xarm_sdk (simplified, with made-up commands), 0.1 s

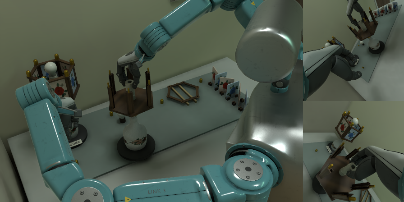R 560 -54 309, 1 -1 -100, 99 -14 2, 21, tips 14 29 124, 24 65 125, 6 64 126. L 578 221 312, 0 0 -100, -50 87 0, 34, tips 15 -22 124, 24 -71 125, 7 -71 125. Base. Camera 2 682 927, 43 -67 -60, -86 -51 -5
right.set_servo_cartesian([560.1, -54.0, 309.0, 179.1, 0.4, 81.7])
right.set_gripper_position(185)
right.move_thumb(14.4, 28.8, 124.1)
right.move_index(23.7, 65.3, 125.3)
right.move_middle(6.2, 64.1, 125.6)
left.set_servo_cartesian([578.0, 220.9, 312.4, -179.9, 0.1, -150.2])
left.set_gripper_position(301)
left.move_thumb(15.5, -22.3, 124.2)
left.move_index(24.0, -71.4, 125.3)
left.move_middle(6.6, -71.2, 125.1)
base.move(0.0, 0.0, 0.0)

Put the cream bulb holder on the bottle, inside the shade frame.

right.set_servo_cartesian([560.8, -53.5, 308.0, 179.2, 0.4, 54.3])
right.set_gripper_position(54)
right.move_thumb(15.4, 44.2, 119.6)
right.move_index(22.5, 57.5, 123.2)
right.move_middle(5.8, 56.0, 122.6)
left.set_servo_cartesian([578.7, 220.1, 312.6, -179.9, 0.1, -150.3])
left.set_gripper_position(300)
left.move_thumb(15.6, -22.1, 124.3)
left.move_index(24.0, -70.8, 125.3)
base.move(0.0, -0.1, 0.0)
